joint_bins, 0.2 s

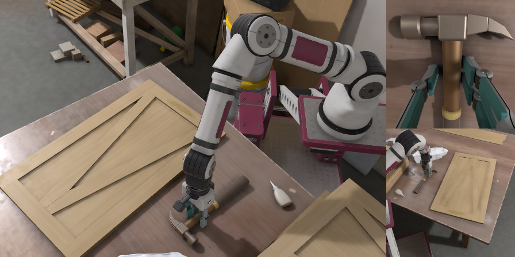R joints 79 60 37 95 -44 41 -160, 602 -433 20, 5 6 -100, -67 -74 -8, 35. Torso joints 419. Camera 1249 -463 1145, -66 -1 -75, -9 99 7

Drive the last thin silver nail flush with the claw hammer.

127 130 128 123 129 130 127 76 128
